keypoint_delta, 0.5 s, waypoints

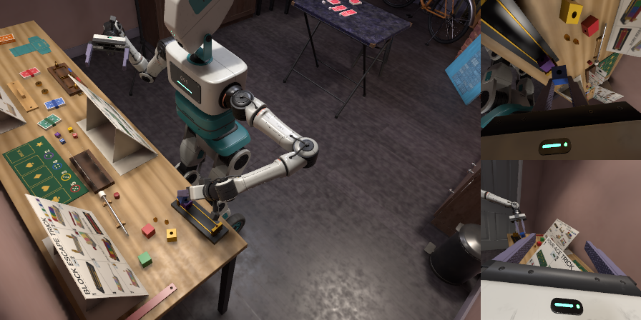R -474 822 1169, 13 7 -99, -98 -13 -14, 128. L -119 1059 728, -57 70 42, -80 -38 -46, 35. Base. Camera 1192, 6 76 65, 100 -8 0

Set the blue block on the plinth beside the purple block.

R500500501 L532557487531519511470481491 B500500500
